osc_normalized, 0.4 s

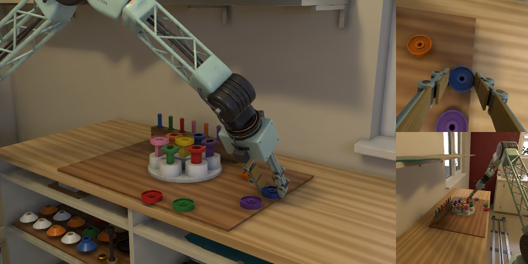R 516 -864 921, 57 0 -82, 0 -100 0, 57. Base. Camera -573 -1493 1423, 75 61 -27, 63 -78 0

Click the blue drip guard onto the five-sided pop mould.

[0.019, 0.063, 0.180, 0.000, -0.002, 0.006, 0.46, 0.000, 0.000, 0.000]
